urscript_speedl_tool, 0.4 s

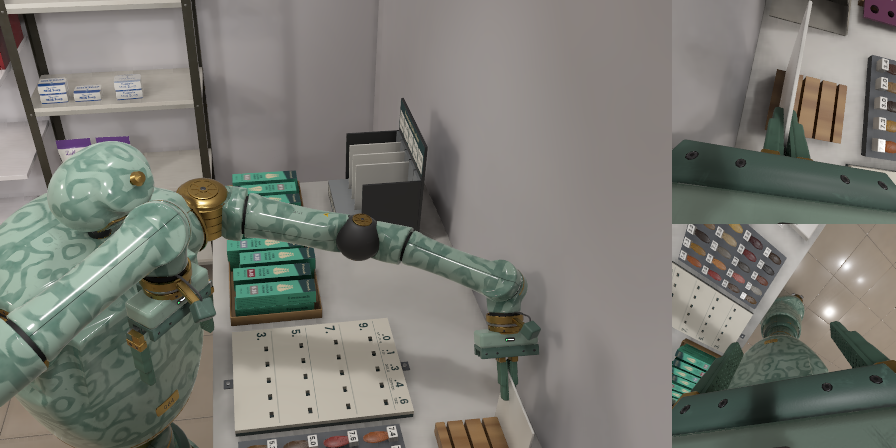R -217 733 688, 0 100 0, -54 0 -84, 110. L 337 1040 867, 6 81 -58, -99 0 -12, 4. Base. Camera 1140, 1 60 80, 100 -1 0

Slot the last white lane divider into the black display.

speedl(in_tool([0.000, 0.000, 0.000, 0.00, 0.00, 0.00]), a=5) # right
rq_move(0) # right
speedl(in_tool([0.069, 0.002, -0.131, 0.00, 0.00, 0.00]), a=5) # left
rq_move(255) # left
set_base([0.000, 0.000, 0.000])
